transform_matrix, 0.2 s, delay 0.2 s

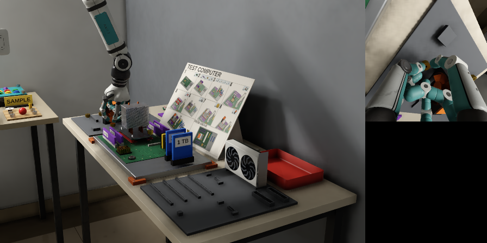R 593 56 50, -7 25 -97, 37 91 21, 27, tips 0 -16 147, 25 -8 147, -13 -17 93, -16 21 147, -16 -5 146. Base. Camera -214 -1485 555, 58 76 -29, 80 -60 0
matrix: -0.927 0.368 -0.068 0.593 0.341 0.906 0.250 0.056 0.154 0.209 -0.966 0.050; gripper: 0.027; thumb: 0.000 -0.016 0.147; index: 0.025 -0.008 0.147; middle: -0.013 -0.017 0.093; ring: -0.016 0.021 0.147; little: -0.016 -0.005 0.146
base: 0.000 0.000 0.000

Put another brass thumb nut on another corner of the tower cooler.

matrix: -0.927 0.370 -0.064 0.593 0.344 0.905 0.251 0.056 0.151 0.210 -0.966 0.043; thumb: 0.000 -0.017 0.146; middle: -0.013 -0.017 0.094; ring: -0.015 0.021 0.147; little: -0.015 -0.005 0.146
